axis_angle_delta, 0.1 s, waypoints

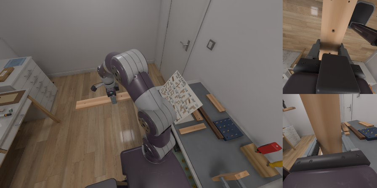R 426 -13 184, 0 100 0, 100 0 0, 70. L -106 551 367, 0 0 -100, 0 -100 0, 60. Base. Head 75 50. Camera -48 82 932, 17 62 -77, 97 -26 1

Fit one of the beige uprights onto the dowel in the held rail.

right position: 0.3 -0.3 -0.1; rotation: 0.71 0.68 0.17 0.4; gripper: 6.0
left position: 0.3 -0.3 0.3; rotation: 0.69 0.60 0.41 0.4; gripper: 4.9
base: 3.2 -1.8 -0.1
head: -0.1 0.0
